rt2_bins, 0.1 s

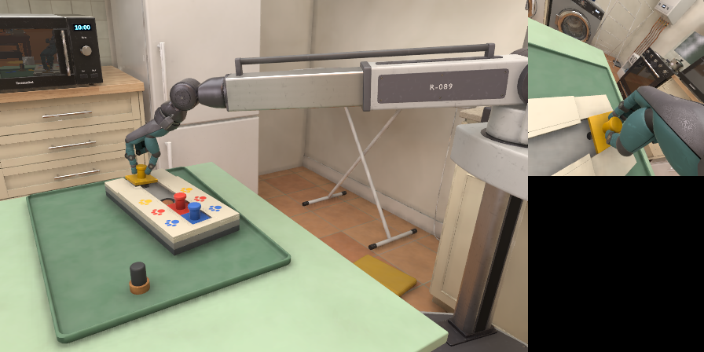R 847 -383 74, 7 0 -100, 87 -49 6, 15, tips 15 31 121, 24 62 123, 6 60 122, -8 29 64, -17 31 56. Camera 886 647 470, -31 -87 -38, -94 33 2

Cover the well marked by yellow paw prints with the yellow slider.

0 128 129 127 127 132 128 254 128 128 128 128 128 128 128 128 128 128 128 128 128 128 128
